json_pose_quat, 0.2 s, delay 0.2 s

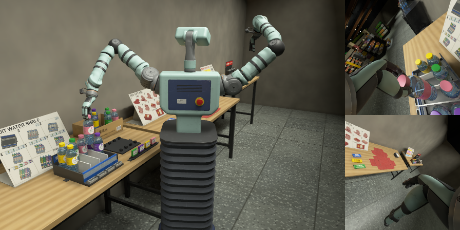R 380 -409 612, 0 0 -100, 100 0 0, 81, tips 13 -10 103, 18 89 104, 3 90 105. L -148 549 286, 0 0 -100, 100 -4 0, 21, tips 13 -20 104, 18 -54 105, 4 -53 105. Base. Camera -1565 -8 759, 95 6 -30, 7 -100 0
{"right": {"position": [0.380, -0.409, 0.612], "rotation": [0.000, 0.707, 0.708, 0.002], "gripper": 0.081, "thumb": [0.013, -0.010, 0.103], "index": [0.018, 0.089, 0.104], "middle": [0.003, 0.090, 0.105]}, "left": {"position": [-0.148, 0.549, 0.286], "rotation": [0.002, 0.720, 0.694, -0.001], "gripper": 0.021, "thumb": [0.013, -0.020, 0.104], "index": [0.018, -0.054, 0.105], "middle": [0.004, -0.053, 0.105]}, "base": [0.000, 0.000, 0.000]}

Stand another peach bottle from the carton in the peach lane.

{"right": {"position": [0.381, -0.408, 0.612], "rotation": [0.000, 0.707, 0.707, 0.001]}, "left": {"position": [-0.147, 0.550, 0.244], "rotation": [-0.003, 0.686, 0.728, -0.001], "gripper": 0.007, "thumb": [0.013, -0.027, 0.103], "index": [0.017, -0.050, 0.104], "middle": [0.004, -0.051, 0.104]}, "base": [0.000, 0.000, 0.001]}
